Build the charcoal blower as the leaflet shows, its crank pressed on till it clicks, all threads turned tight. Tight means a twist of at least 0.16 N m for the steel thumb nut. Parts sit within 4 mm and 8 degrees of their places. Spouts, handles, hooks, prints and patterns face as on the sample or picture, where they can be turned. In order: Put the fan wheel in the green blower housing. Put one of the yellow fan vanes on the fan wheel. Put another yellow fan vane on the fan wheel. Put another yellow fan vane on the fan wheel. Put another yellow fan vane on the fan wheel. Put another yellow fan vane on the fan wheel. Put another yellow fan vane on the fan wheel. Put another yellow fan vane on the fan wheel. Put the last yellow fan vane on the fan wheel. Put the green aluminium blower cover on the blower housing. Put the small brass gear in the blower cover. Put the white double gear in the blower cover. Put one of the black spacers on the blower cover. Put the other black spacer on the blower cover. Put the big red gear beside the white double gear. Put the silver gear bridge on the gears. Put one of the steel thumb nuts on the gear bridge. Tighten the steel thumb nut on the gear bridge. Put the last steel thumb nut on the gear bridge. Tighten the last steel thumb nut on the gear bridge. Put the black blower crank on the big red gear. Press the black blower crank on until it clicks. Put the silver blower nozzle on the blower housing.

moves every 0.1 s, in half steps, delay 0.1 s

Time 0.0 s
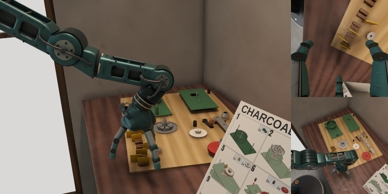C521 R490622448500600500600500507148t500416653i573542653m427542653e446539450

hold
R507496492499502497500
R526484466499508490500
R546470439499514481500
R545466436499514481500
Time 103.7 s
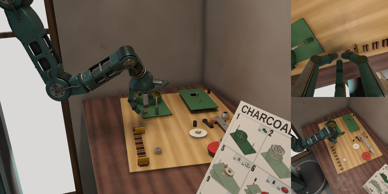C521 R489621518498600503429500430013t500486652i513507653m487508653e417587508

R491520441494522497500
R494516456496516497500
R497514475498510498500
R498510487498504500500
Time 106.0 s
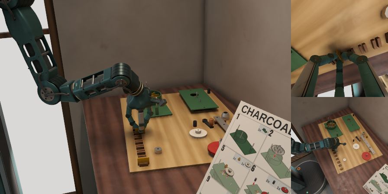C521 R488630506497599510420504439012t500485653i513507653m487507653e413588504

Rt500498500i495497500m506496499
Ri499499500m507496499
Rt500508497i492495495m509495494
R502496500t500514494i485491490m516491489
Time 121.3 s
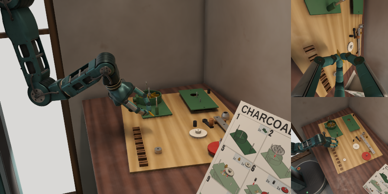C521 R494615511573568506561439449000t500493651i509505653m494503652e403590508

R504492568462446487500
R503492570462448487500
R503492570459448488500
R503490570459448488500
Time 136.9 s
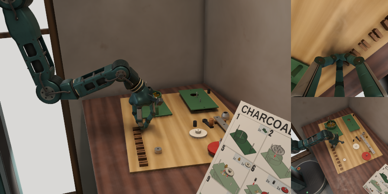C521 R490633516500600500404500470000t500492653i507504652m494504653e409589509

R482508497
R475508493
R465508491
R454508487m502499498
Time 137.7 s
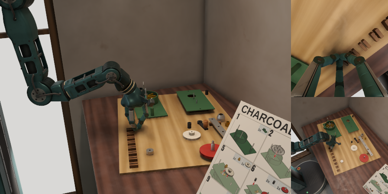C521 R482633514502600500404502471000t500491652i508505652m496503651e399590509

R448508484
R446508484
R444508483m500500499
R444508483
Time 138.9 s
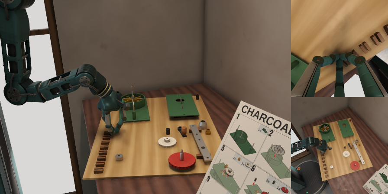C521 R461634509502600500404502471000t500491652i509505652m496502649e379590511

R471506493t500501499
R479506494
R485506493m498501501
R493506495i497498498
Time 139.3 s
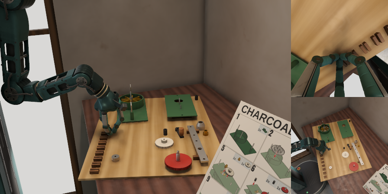C521 R460634508502600500404502471000t500490651i509505652m496502649e377589511

R498506498
R502506498m498501501
R504506499t500501499
hold
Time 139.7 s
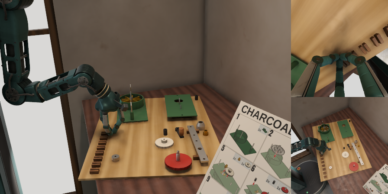C521 R460634508501600500404501471000t500490651i508505652m495503650e379590511

hold
hold
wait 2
Rt500502500
Rm500500501
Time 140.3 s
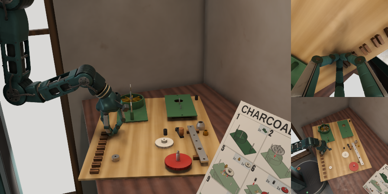C521 R461634508500600500404500470000t500491651i508505652m495503650e379590511

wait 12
Ri497498499
hold
R498502502
R498496502t500497500i502501499m495503501
R498486502t500490500i508505500m488507502
R500472500t500486501i511506501m485509503
R500460500t500490501
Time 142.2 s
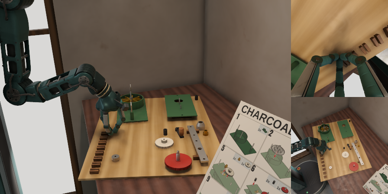C521 R460633508500600500404500470006t500487651i510506651m492505651e379590511

R500446500t500496501i504502501m494503501
R502436500t500501500m499500500
R509434506500498500500t500502500m502499499
R518442513500494502500t500502500i499499500
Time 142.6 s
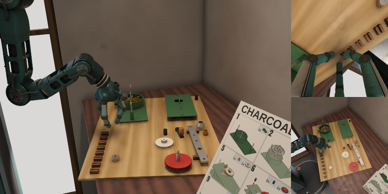C521 R461620508501600500405501470027t500478652i518511653m480511653e385590510

R532454524500490502500t500502500m502499500
R546468535500486500500m502499500
R562484548502482500500i499499500
R576498559502478500500t500501500
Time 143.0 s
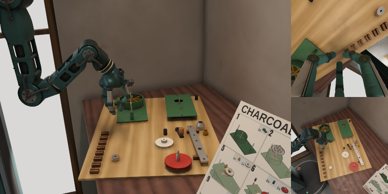C521 R467612513500600499407500464024t500480652i517510653m482510653e395591509

R587506567500478500500
R593512570500478500500t500501500m501499500
R596514573500480500500
R596514573502482498500
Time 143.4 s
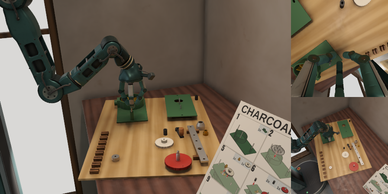C521 R486613528499600499414499448021t500481652i517510653m483510653e417587513

R594512573502482498500
R593514570500484498500
R594514573500486498500
R593514570500488498500
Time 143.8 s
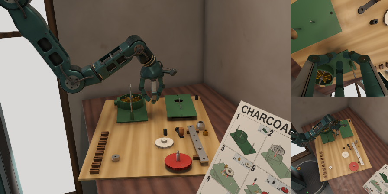C521 R504616541499600499421499439021t500481652i516510653m484509653e430582518

R589512567502488498500
R582512560503490496500
R568510551503492496500
R554508539500494498500
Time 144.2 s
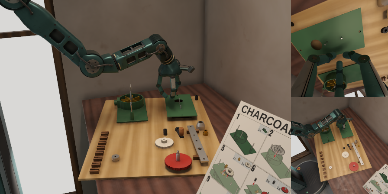C521 R524619557499600500427499432021t500481652i516510653m484509653e450566527

R536506525500496498500
R522504514
R509502506
hold
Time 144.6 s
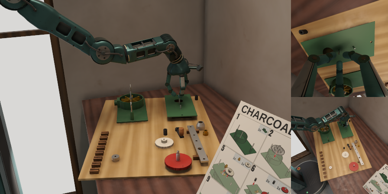C521 R531620562499600500428499430021t500481652i516510653m484509653e456559530

hold
hold
R500506498
R500512498
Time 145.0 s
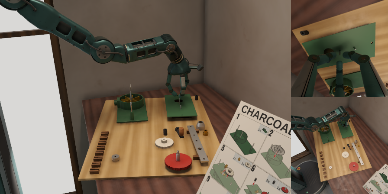C521 R531620562500600500428500430021t500481652i516510653m484509653e455560530

R500520498
R500526500
R500532500
R500530500
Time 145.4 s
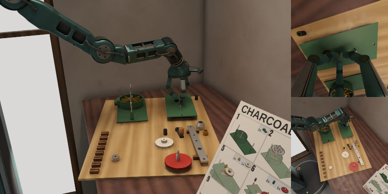C521 R531624562500600500428500430021t500481652i516510653m484509653e456559530

R500524500
R500516500
hold
hold
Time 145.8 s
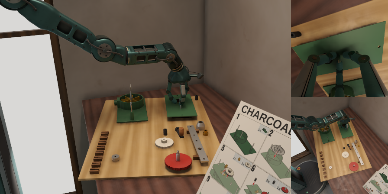C521 R531629562500600500428500430020t500481652i516509653m484509653e457558530

hold
R500502500t500505500i495497500m505497500
hold
Rt500505500i495497500
R500504500t500505500i495497500m505497500
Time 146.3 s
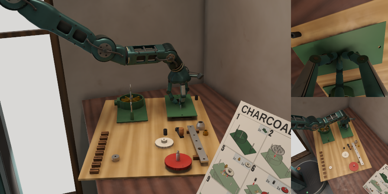C521 R531629562500600500428500430013t500485652i513508653m487507653e457558530

Rt500505500i495497500m505497500
Rt500505500i495497500
Rt500505500i495497500m501500500
Rt500504497i494497496m506496496
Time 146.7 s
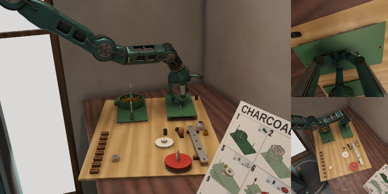C521 R531628562500600500428500430003t500490653i508505653m491505653e457558530

Rt500512493i485491489m517490489
Rt500519488i476486481m525485481
Rt500520487i475486480m526485480
hold
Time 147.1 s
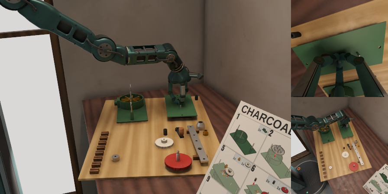C521 R531629562500600500428500430000t500492652i507504652m493504652e457558530

R498498500
R500494500t500519488
R502486500
R502478500
R500480500
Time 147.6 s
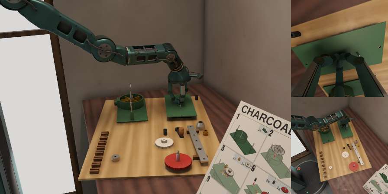C521 R531628562500600500428500430000t500492652i507504652m493504652e456559530

R498484500
hold
hold
hold
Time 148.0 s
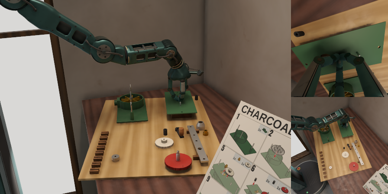C521 R531625562500600500428500430000t500492652i507504652m493504652e456559529

R500492500
R496484499
R486476499500498500500
R471470501
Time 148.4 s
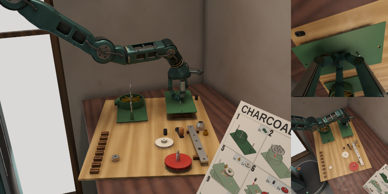C521 R530623562500600500428500430000t500492652i507504652m493504652e454561529

R453464503
R435460502
R414458502
R400458504498498502500
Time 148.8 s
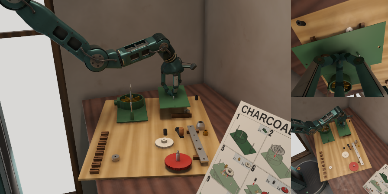C521 R520616562500600500429500430000t500492652i507504652m493504652e444571528

R389460504498496502500
R389462504498496502500
R391466504499496504500
R400472504499494504500
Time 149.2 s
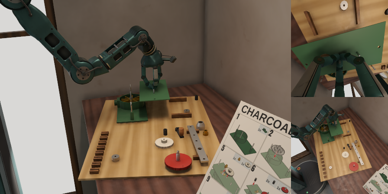C521 R500609563500600499430500428000t500492652i507504652m493504652e432579527

R416484503
R433494502498496502500
R455502502
R471508503500498502500
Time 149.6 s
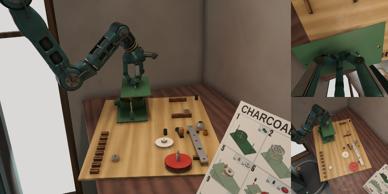C521 R482605563500600499433499426000t500492652i507504652m493504652e422584525

R486512501500498502500
R496510499
R500506500
hold
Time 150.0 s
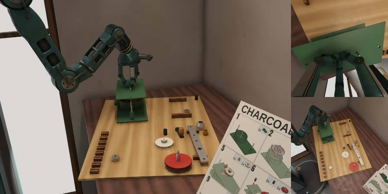C521 R478607564499600498434498425000t500492652i507504652m493504652e419585524

hold
hold
R500500498
R500502498
R498508498
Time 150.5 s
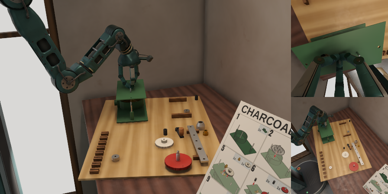C521 R478608563499600498434498425000t500492652i507504652m493504652e418585524

R498510498
R498512498
R498512500498500500500
R498514500
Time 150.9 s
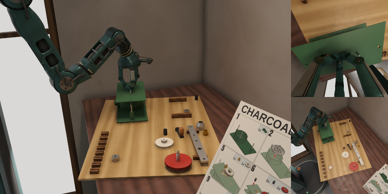C521 R477610563499600498434498425000t500492652i507504652m493504652e417586523

R498512500
R500508500
R500504500
hold
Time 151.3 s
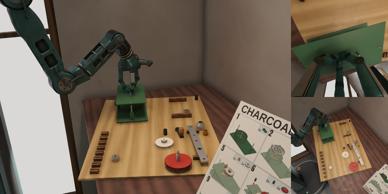C521 R477613563499600497434497425000t500492652i507504652m493504652e416586523

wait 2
R500500500
R500502500
R500506500
R500510498
